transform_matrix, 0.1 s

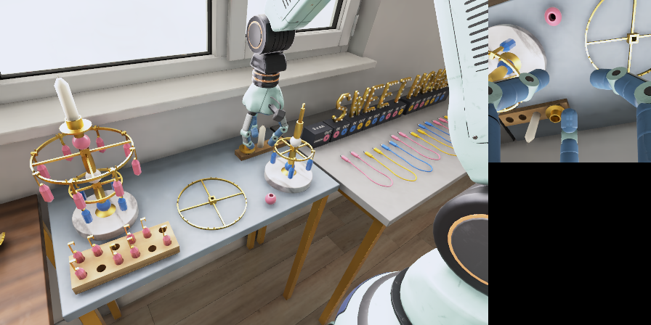R 443 -14 187, -1 -1 -100, 71 71 -2, 46, tips 0 -31 147, 27 15 147, -27 15 147. Base. Camera -16 363 574, 63 -46 -62, -54 -84 7
matrix: -0.706 0.708 -0.012 0.443 0.708 0.706 -0.014 -0.014 -0.001 -0.019 -1.000 0.187; gripper: 0.046; thumb: 0.000 -0.031 0.147; index: 0.027 0.015 0.147; middle: -0.027 0.015 0.147
base: 0.000 0.000 0.000

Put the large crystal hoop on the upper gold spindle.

matrix: -0.681 0.732 -0.003 0.449 0.732 0.681 -0.005 0.029 -0.001 -0.006 -1.000 0.145; thumb: 0.000 -0.032 0.147; index: 0.027 0.015 0.146
